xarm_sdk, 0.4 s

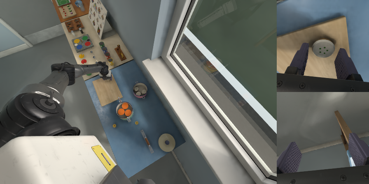R -288 -112 116, 0 0 -100, 42 91 0, 94. L 333 591 41, 0 0 -100, 70 -71 0, 54. Base. Head 46 69. Camera 198 40 952, 25 26 -93, 72 -69 0
right.set_servo_cartesian([-288.1, -111.5, 115.9, -179.8, 0.2, 155.0])
right.set_gripper_position(850)
left.set_servo_cartesian([332.7, 590.8, 40.7, -179.9, 0.2, 44.4])
left.set_gripper_position(485)
base.move(0.0, 0.0, 0.0)
head.move(46.4, 68.8)

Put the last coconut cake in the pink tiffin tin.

right.set_servo_cartesian([-287.9, -110.7, 115.8, -179.9, 0.2, 155.0])
left.set_servo_cartesian([333.1, 590.9, 33.2, -179.9, 0.0, 44.4])
left.set_gripper_position(367)
base.move(-0.1, 0.0, 0.0)
